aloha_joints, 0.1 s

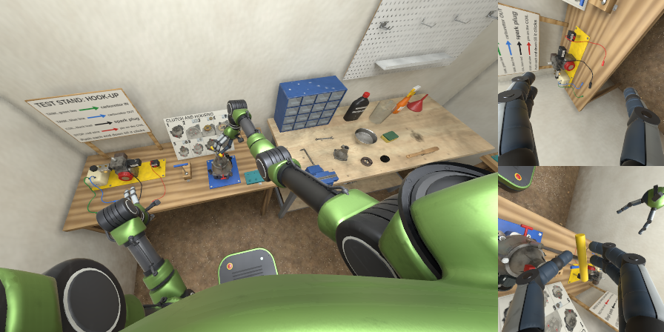R joints -12 48 44 13 -97 -111, 640 28 1144, -45 68 -59, -32 49 81, 24, tips 0 -21 145, 12 20 146, -12 20 146. L joints 26 -15 135 0 -109 0, 426 385 1147, 69 33 -65, -58 -28 -76, 126, tips 0 75 145, 12 -74 147, -12 -74 147. Torso joints 842. Base. Head -12 58. Camera 102 -13 1833, 52 -11 -85, -21 -98 0
[0.448, -0.267, 2.348, 0.002, -1.907, 0.000, 1.00, 0.000, 0.075, 0.145, 0.012, -0.074, 0.147, -0.012, -0.074, 0.147, -0.205, 0.835, 0.769, 0.229, -1.691, -1.933, 0.19, 0.000, -0.021, 0.145, 0.012, 0.020, 0.146, -0.012, 0.020, 0.146, 0.842, 0.000, 0.000, 0.000, -0.208, 1.014]

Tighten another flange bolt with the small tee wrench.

[0.447, -0.267, 2.347, 0.001, -1.908, 0.000, 1.00, 0.000, 0.075, 0.145, 0.012, -0.074, 0.147, -0.012, -0.074, 0.147, -0.211, 0.826, 0.777, 0.229, -1.686, -1.926, 0.14, 0.000, -0.017, 0.145, 0.012, 0.016, 0.146, -0.012, 0.016, 0.146, 0.842, 0.000, 0.000, 0.000, -0.208, 1.014]
